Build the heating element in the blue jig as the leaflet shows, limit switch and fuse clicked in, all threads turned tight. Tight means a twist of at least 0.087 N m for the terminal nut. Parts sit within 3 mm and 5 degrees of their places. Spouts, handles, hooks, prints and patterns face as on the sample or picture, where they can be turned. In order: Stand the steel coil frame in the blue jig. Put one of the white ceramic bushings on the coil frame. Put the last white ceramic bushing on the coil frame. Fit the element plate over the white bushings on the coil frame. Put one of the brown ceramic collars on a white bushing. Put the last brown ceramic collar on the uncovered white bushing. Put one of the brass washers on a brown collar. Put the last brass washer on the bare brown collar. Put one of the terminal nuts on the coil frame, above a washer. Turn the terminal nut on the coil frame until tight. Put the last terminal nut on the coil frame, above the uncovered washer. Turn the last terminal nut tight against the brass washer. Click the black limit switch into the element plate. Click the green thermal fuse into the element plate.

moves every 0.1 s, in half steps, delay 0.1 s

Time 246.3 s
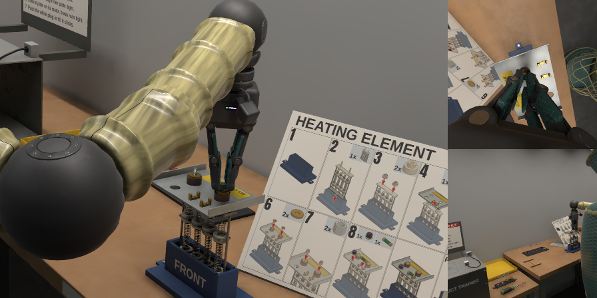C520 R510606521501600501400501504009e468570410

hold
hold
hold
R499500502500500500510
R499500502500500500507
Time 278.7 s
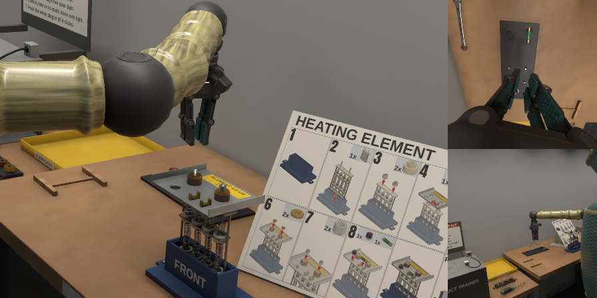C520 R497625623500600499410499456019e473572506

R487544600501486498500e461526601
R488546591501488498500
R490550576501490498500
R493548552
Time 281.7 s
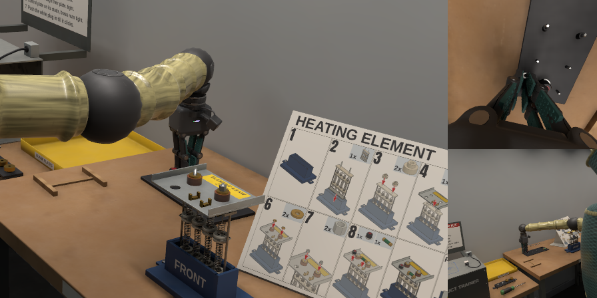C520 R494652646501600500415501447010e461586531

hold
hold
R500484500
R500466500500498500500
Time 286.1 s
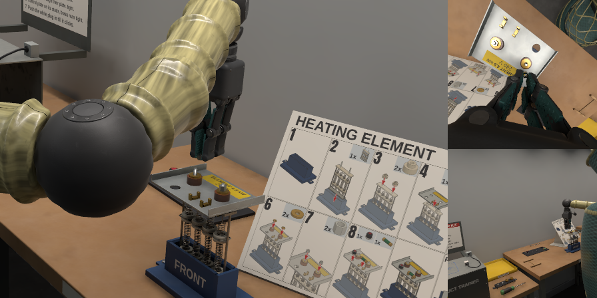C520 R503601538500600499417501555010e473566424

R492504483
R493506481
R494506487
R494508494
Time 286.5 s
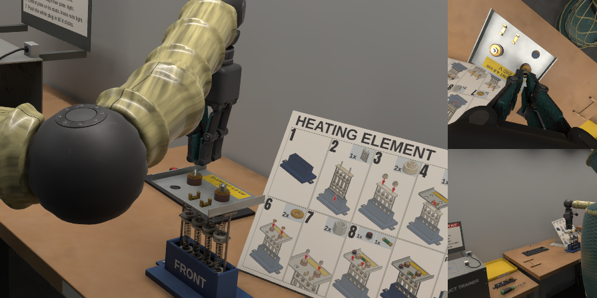C520 R502602534501600499417501555010e472566421

R497508498
R500508500
R499508502
R499510502
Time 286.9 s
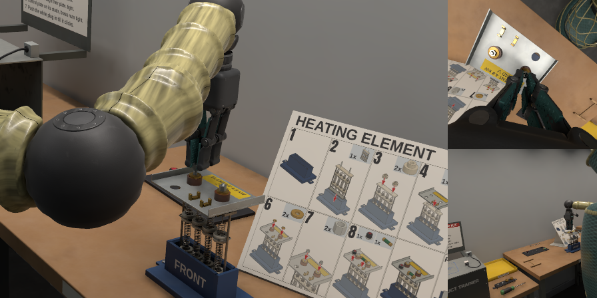C520 R501603534500600499417501555010e472567420

R499514502501498498500
hold
hold
hold
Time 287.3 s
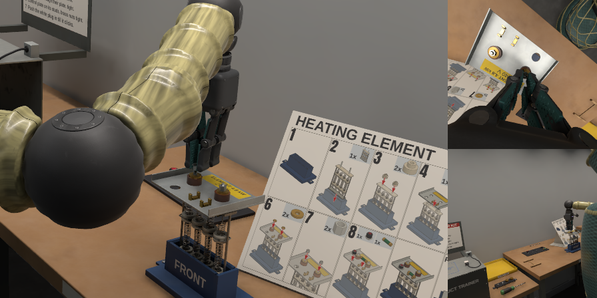C520 R501604534501600499416501554010e472567420

hold
R499502502
R501492503
R505482508e504502509
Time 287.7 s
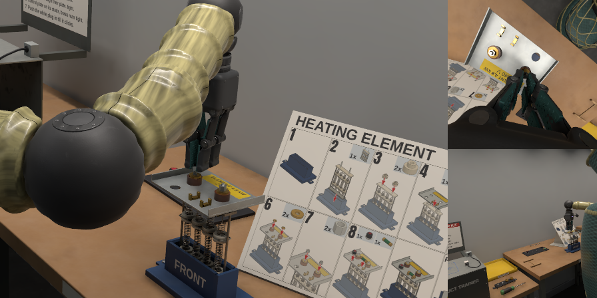C520 R501604534501600499416501554010e472567420

R506478513e506496518
R508488517e506494518
R510494518e506496518
R507498511e504500512
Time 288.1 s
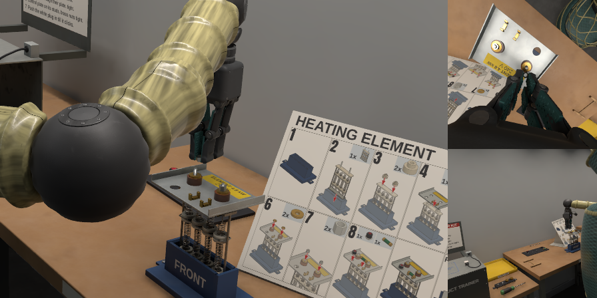C520 R503601537501600499416501555010e473566424

hold
hold
hold
R493502493
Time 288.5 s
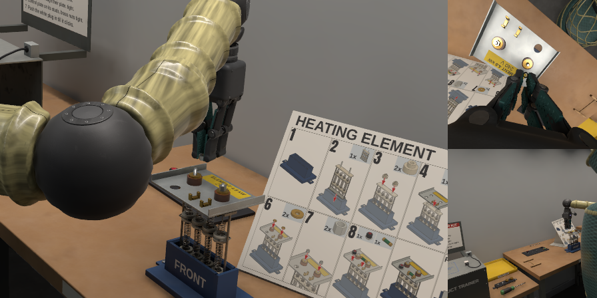C520 R504601537501600499416501555010e473567424

R488504485500502500500
R487504483
R491506488
R496508495
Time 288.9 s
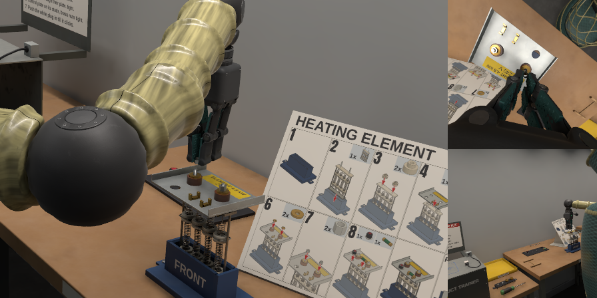C520 R501602534501600500417501555010e472567420

R498508499
R497508501
R499508502
R499510502
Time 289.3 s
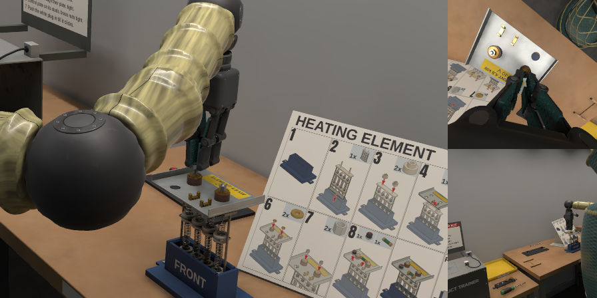C520 R501604534501600500417501555010e472568420

R500510500
R500506500
hold
hold
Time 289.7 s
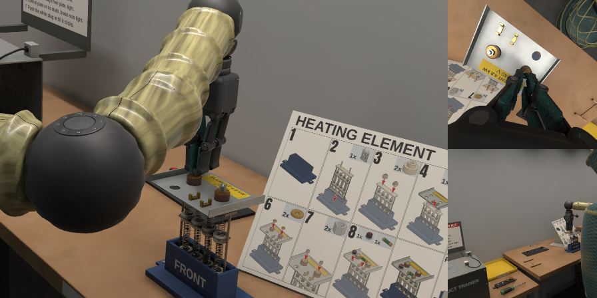C520 R501605534501600500417501555010e472568420

R502500497499524502500
R506500494499550502500
R508500491500576500500e497500493
R507500488498594499500e496504491
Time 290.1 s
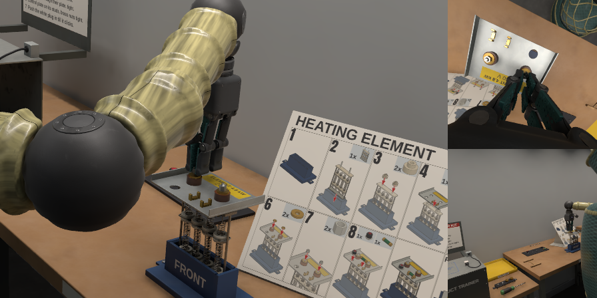C520 R502605533500600499434501575010e472568420

R505498484497602501500e496502488
R503498483499604502500e496498488
R501498484500604500500e493494484
R495498485498602499500e493494484
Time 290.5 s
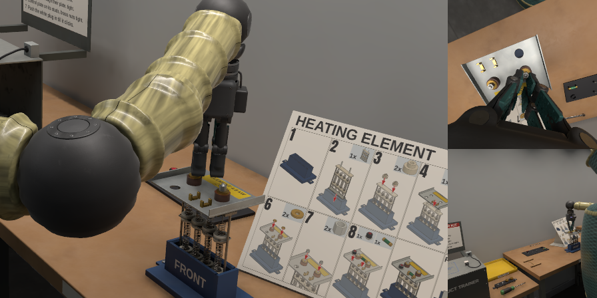C520 R504605529500600500514501599010e470568416

R492498486499600502500e493496484
R491498488499600502500e496500488
R489498488499600502500
R486498492499600502500
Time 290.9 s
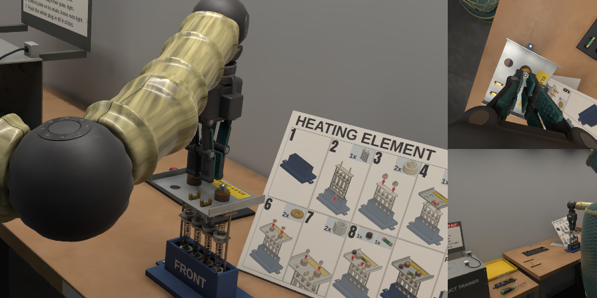C520 R502606526499600500578501562010e469567413

R484498492499600502500
R484498495499600502500e495496490
R484498499499600502500e498500496
R483498504499600502500e498498496
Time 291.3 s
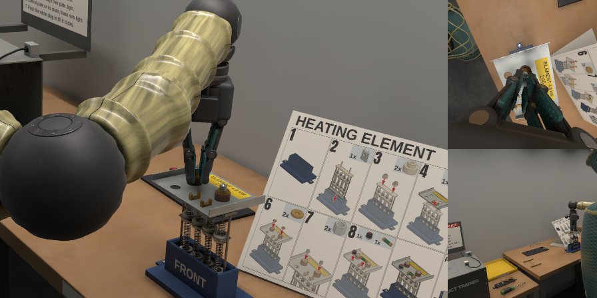C520 R498606525499600500600501491010e468566411

R484498507500598500500e500498500
R484498507500596500500
R488498509499598502500
R488498511499600502500
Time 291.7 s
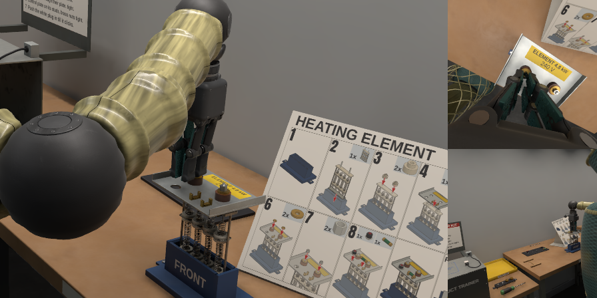C520 R496605526500600501575501433010e468565411

R491498515500600500500e504498509
R493498515500600500500
R498498515500600500500
R501498517500600500500e504492512
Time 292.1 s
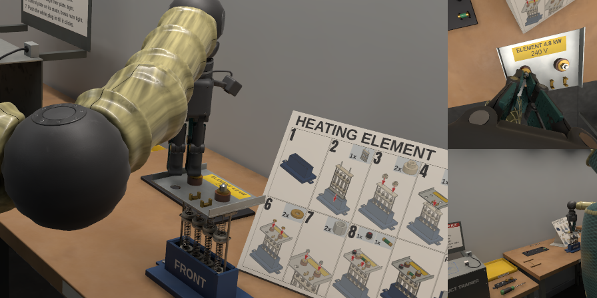C520 R494605530500600501499501400010e469563413

R502500515500600500500e505494515
R505500515500600500500e505494515
R508500514500600500500e505492515
R511500512499602502500e504492512
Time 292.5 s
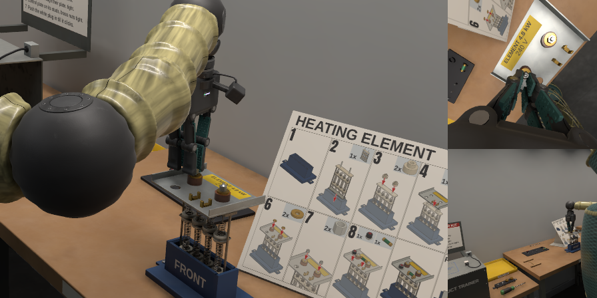C520 R495605533501600500431501428010e470562417

R514500508500604500500e504496512
R513500506500594500500e504498509
R510500504500572500500
R506500501500546500500
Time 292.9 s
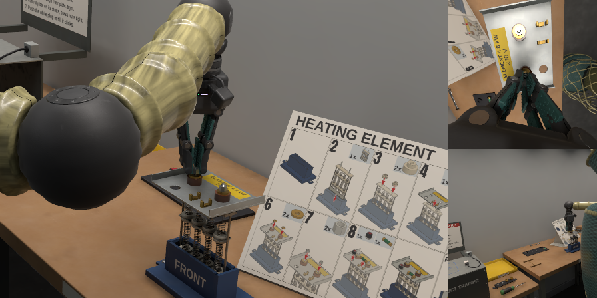C520 R498605535501600500402501482010e471561418

R502498501500520500500
hold
R500498500
R500498500500498500510
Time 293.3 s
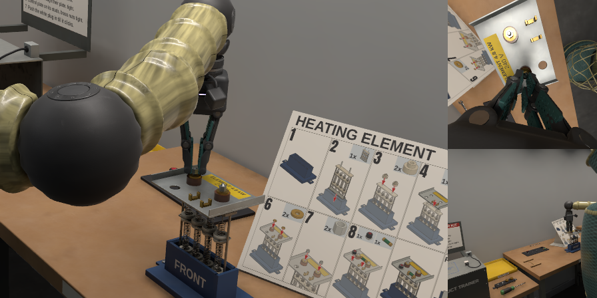C520 R498605535501600500400501496010e471560419

R500498500500500500507
hold
R499500502
hold
R494500501500484500500
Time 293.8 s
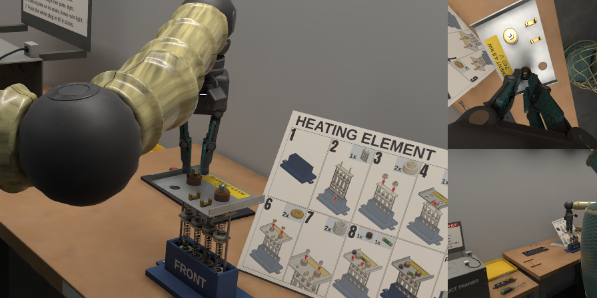C520 R499605535501600500400501497017e471560419

R491498499500460500500
R489498498501434498500e499508494
R487498494501412498500e498512492
R485500491500400500500e496506488
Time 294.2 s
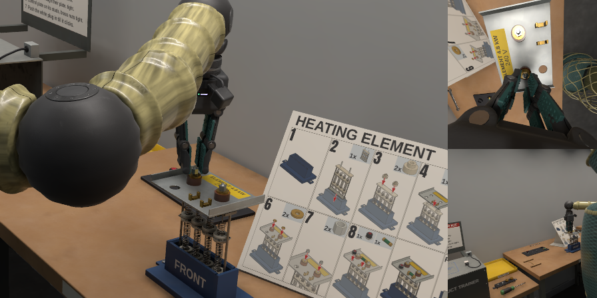C520 R497605534501600501405501469017e471561418

R487500490500398500500e496506488
R489498488501398498500e496510488
R492498486501400498500e495510485
R496500483500400500500
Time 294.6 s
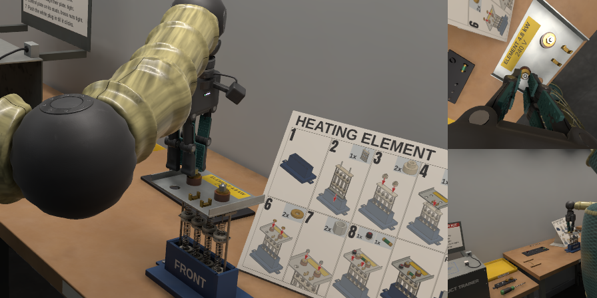C520 R494605532501600501462501408017e469563414

R498500485500400500500
R501500487501400498500e494506487
R504498486501400498500e496512491
R508498486500402500500
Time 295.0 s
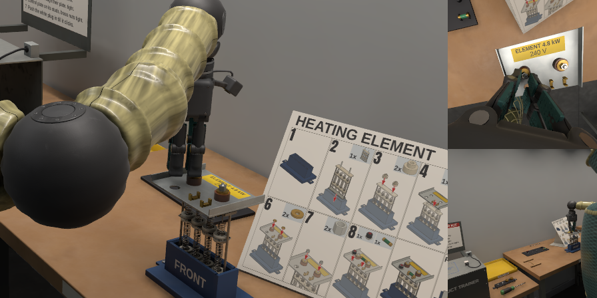C520 R494606528500600501535501406017e468565412

R509498489500404500500
R510500492500404500500
R511498493501404498500e500506500
R515500495501404498500e502512504
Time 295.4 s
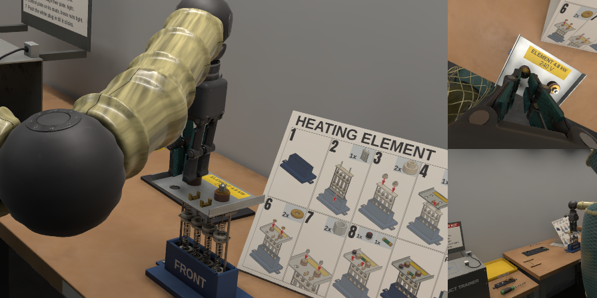C520 R496605526499600501584501446017e468565411

R515500498501404498500e502510504
R515500502501404498500e503504507
R513500506500402500500e506502513
R512498507500400500500e506504513
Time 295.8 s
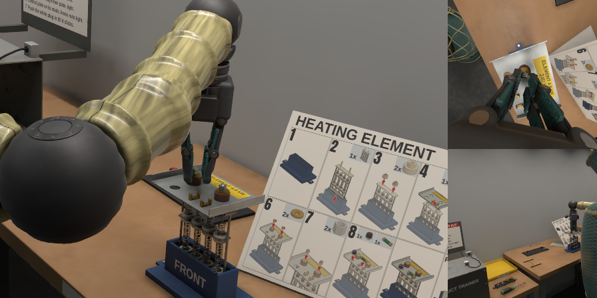C520 R500605525499600500599501515017e468567411

R513500510501400498500e507502516
R511500512501398498500e507502516
R508498514501398498500e507502516
R504498517501400498500e507504516
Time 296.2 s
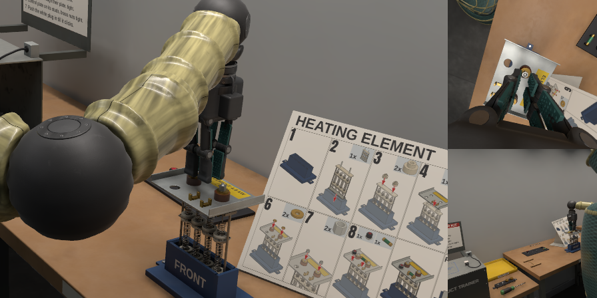C520 R503605527499600499553501585017e470567415

R501498517501400498500e507502519
R499498516501398498500e507504516
R498500515501400498500
R494500513501418498500
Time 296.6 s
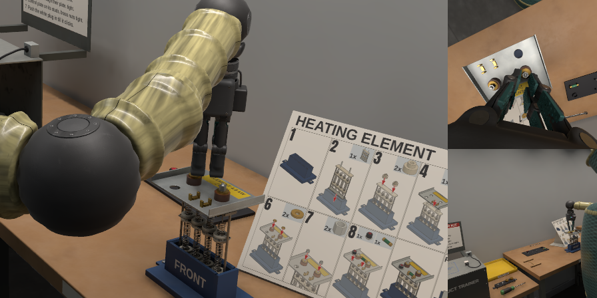C520 R503605531500600499489501599017e471568418

R494500510500442500500
R497498505500472500500
R499498502500492500483
hold
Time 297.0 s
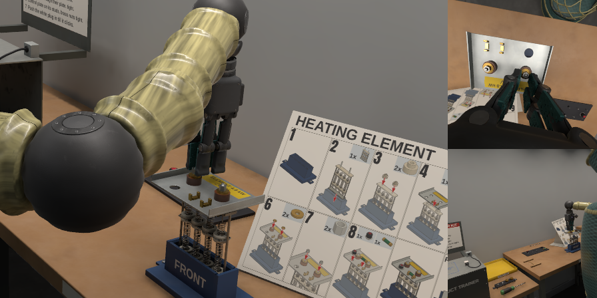C520 R503605532500600499447501585017e472568419

R499500502
hold
R500500500498508499500
R503500495500530500500
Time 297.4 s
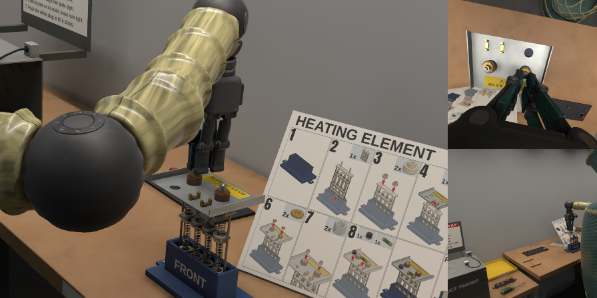C520 R503605533500600499446501584009e472568419

R504500490500554500500e496504491
R503500488500580500500e497504493
R502500485498596499500e496500491
R499500483499604502500e493496481
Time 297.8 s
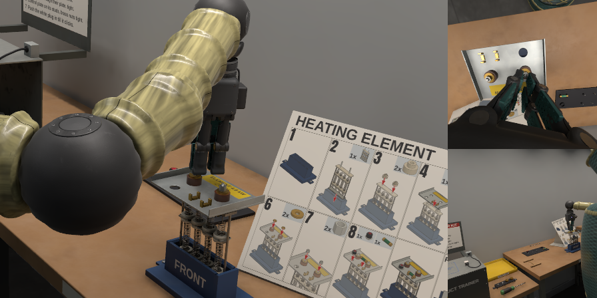C520 R504605530500600499492501600009e471568417

R494500482499604502500e493498484
R491498485497602501500e493498484
R491498488497600501500e493496484
R487498490499600502500e494496487
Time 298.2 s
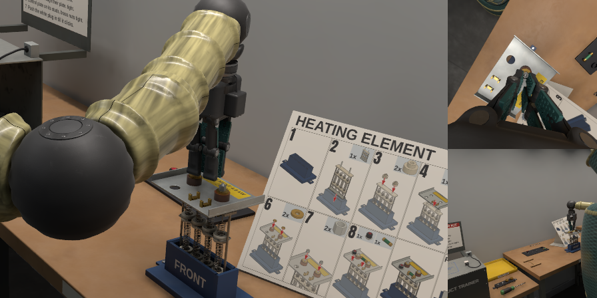C520 R502605527499600500564501577009e469567414

R486498492499600502500e494494487
R485498493499600502500e494496487
R483498497499600502500e497498493
R483500501497600501500e497496493
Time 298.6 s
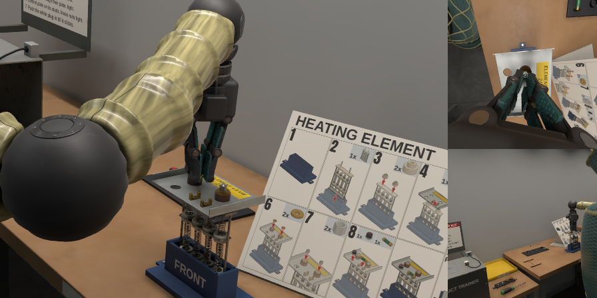C520 R500605525499600500598501521009e468566411

R483500504499598502500e498492499
R484500507499596502500e500498500
R488498509499598502500e502498504
R488500511500600500500
